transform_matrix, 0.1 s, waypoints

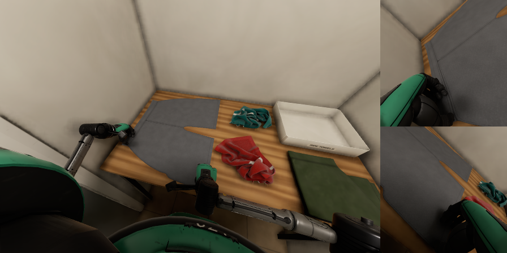R 304 30 27, -2 0 -100, 99 11 -2, 36, tips 15 21 124, 21 72 126, 4 72 125, -12 73 122, -28 76 109. L 423 447 25, -3 1 -100, -100 -6 3, 37, tips 15 -21 124, 21 -73 125, 4 -73 125, -12 -74 122, -28 -75 109. Base. Head 14 46. Camera 124 20 586, 63 17 -76, 25 -97 -2
right matrix: -0.110 0.994 -0.021 0.304 0.994 0.110 -0.002 0.030 0.001 -0.021 -1.000 0.027; gripper: 0.036; thumb: 0.015 0.021 0.124; index: 0.021 0.072 0.126; middle: 0.004 0.072 0.125; ring: -0.012 0.073 0.122; little: -0.028 0.076 0.109
left matrix: 0.059 -0.998 -0.028 0.423 -0.998 -0.060 0.006 0.447 -0.008 0.028 -1.000 0.025; gripper: 0.037; thumb: 0.015 -0.021 0.124; index: 0.021 -0.073 0.125; middle: 0.004 -0.073 0.125; ring: -0.012 -0.074 0.122; little: -0.028 -0.075 0.109
base: 0.000 0.000 0.000
head: 0.251 0.799

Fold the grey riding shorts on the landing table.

right matrix: -0.110 0.994 -0.021 0.304 0.994 0.110 -0.002 0.030 0.001 -0.021 -1.000 0.023; thumb: 0.015 0.021 0.125; middle: 0.004 0.073 0.125; ring: -0.012 0.074 0.122
left matrix: 0.063 -0.998 -0.027 0.423 -0.998 -0.063 0.006 0.447 -0.008 0.027 -1.000 0.021; gripper: 0.036; little: -0.027 -0.076 0.109
head: 0.258 0.803
